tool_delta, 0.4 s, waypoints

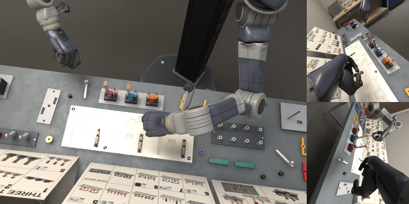R -305 889 477, -27 81 -51, 86 -3 -50, 19, tips 16 23 107, 17 71 108, 6 44 74, -10 40 66, -21 39 60. L 31 869 254, 5 99 12, 99 -4 -11, 0, tips 18 -35 106, 19 -55 108, 7 -44 66, -10 -41 59, -21 -41 53. Base. Camera 1006, 2 93 36, 100 -2 0

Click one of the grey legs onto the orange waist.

R500499500500500500501t500500500i500500501m500500499r500502498l500500500 L550486491495467498501t500494497i501505497m500499497r500499498l500499498 B500500500
